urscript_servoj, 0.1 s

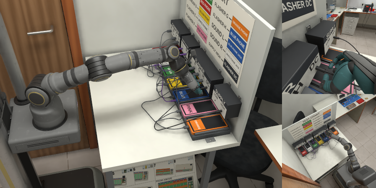R joints 21 61 50 54 98 -62 -40, 722 -50 924, 63 20 -75, -1 -96 -26, 10, tips 14 24 91, 14 55 92, 6 37 62. Torso joints 486. Base. Camera 256 -980 1760, 16 74 -65, 98 -22 -1
servoj([0.3579, 1.0662, 0.8691, 0.9412, 1.7178, -1.0881, -0.6982])
rq_move(224)
set_thumb([0.014, 0.024, 0.091])
set_index([0.014, 0.055, 0.092])
set_middle([0.006, 0.037, 0.062])
set_torso([0.486])
set_base([0.000, 0.000, 0.0000])

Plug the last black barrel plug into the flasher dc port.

servoj([0.3890, 1.0115, 0.8886, 0.9915, 1.7377, -1.1063, -0.7009])
rq_move(223)
set_middle([0.006, 0.037, 0.061])
set_base([0.000, 0.000, 0.0001])
